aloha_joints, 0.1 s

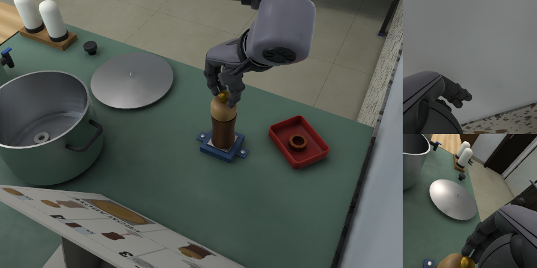R joints 14 15 74 42 -113 -129, 371 -321 156, 0 1 -100, -65 76 0, 25, tips 15 27 124, 22 67 125, 5 67 125, -11 40 66, -27 38 59. L joints 35 -17 46 156 46 -164, 637 -18 204, 0 0 -100, -100 0 0, 96, tips 15 12 123, 26 -105 124, 5 -106 125, -16 -106 122, -40 -102 103. Torso joints 693. Base. Camera 411 -810 644, -11 62 -78, 99 15 -2
[0.603, -0.291, 0.804, 2.731, 0.803, -2.861, 1.00, 0.015, 0.012, 0.123, 0.026, -0.105, 0.124, 0.005, -0.106, 0.125, -0.016, -0.106, 0.122, -0.040, -0.102, 0.103, 0.237, 0.254, 1.296, 0.741, -1.977, -2.250, 0.26, 0.015, 0.027, 0.124, 0.022, 0.067, 0.125, 0.005, 0.067, 0.125, -0.011, 0.040, 0.066, -0.027, 0.038, 0.059, 0.693, 0.000, 0.000, 0.000]

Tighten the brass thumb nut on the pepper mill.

[0.603, -0.290, 0.804, 2.732, 0.803, -2.861, 1.00, 0.015, 0.012, 0.123, 0.026, -0.105, 0.124, 0.005, -0.106, 0.125, -0.016, -0.106, 0.122, -0.040, -0.102, 0.103, 0.240, 0.251, 1.293, 0.736, -1.979, -2.246, 0.26, 0.015, 0.026, 0.125, 0.022, 0.067, 0.125, 0.005, 0.067, 0.125, -0.012, 0.041, 0.065, -0.027, 0.038, 0.059, 0.693, 0.000, 0.000, 0.000]
